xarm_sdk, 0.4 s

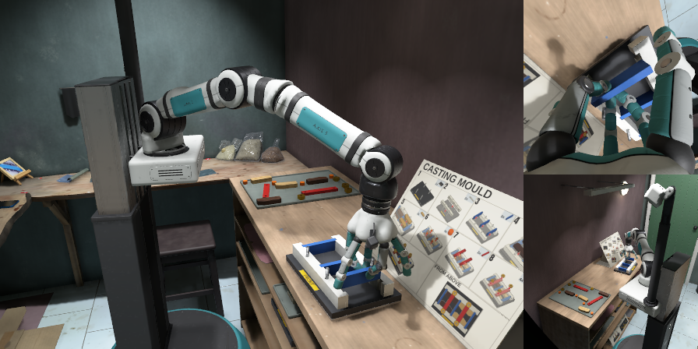R 568 -493 83, -8 -2 -100, -27 96 0, 9, tips 0 -12 146, 90 -29 145, 8 10 146, -7 10 146, -89 -29 145. Base. Camera 294 -1234 584, 6 94 -33, 100 -7 -3
arm.set_servo_cartesian([568.0, -493.5, 83.0, 179.8, -4.7, -164.4])
arm.set_gripper_position(47)
arm.move_thumb(0.0, -12.5, 145.7)
arm.move_index(89.7, -29.3, 145.1)
arm.move_middle(8.0, 9.8, 146.1)
arm.move_ring(-7.0, 9.9, 146.2)
arm.move_little(-88.8, -28.7, 144.8)
base.move(0.0, 0.0, 0.0)

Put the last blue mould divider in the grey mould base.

arm.set_servo_cartesian([569.4, -496.9, 83.8, 179.7, -4.8, -164.3])
arm.set_gripper_position(0)
arm.move_thumb(0.0, 2.6, 136.4)
arm.move_index(89.3, -29.3, 145.2)
arm.move_middle(9.8, -0.8, 141.6)
arm.move_ring(-8.2, 0.6, 143.0)
arm.move_little(-88.8, -28.7, 144.7)
base.move(0.1, 0.0, 0.0)
